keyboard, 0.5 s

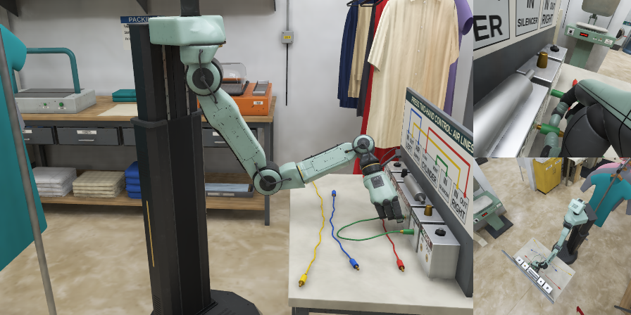R 501 671 1250, 37 92 -6, -16 0 -99, 1, tips 22 41 128, 26 68 131, 8 54 75, -14 52 67. Base. Camera 707, -1 34 94, 100 2 0

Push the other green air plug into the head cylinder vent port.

> d7 w1 x1 thumb 0 1 0
